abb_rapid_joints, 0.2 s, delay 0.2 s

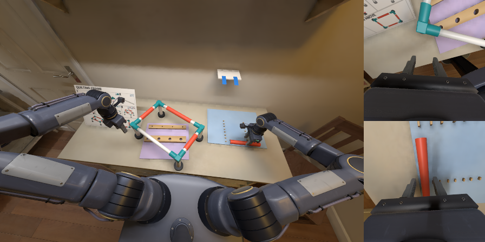R joints 64 62 63 96 -82 71 -64, 457 -379 57, 0 0 -100, 100 -1 0, 44. L joints 82 27 75 111 -51 67 -9, 363 380 212, 0 0 -100, -38 -92 0, 44. Torso joints 576. Base. Camera 45 8 780, 58 7 -81, 11 -99 0
T_ROB_R: MoveAbsJ [64.1,62.3,63.0,95.7,-81.8,71.0,-63.8], vmax, fine, tool0;
T_ROB_R: g_MoveTo 44.4;
T_ROB_L: MoveAbsJ [82.1,27.4,74.8,111.3,-51.2,67.4,-8.9], vmax, fine, tool0;
T_ROB_L: g_MoveTo 44.3;
Set_torso [575.5];
Set_base [0.0,0.0,0.0];

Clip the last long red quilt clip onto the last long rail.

T_ROB_R: MoveAbsJ [63.8,66.2,60.3,94.8,-85.8,68.8,-63.0], vmax, fine, tool0;
T_ROB_L: MoveAbsJ [82.0,27.5,74.8,111.3,-51.3,67.3,-8.9], vmax, fine, tool0;
Set_base [0.0,-0.1,0.0];
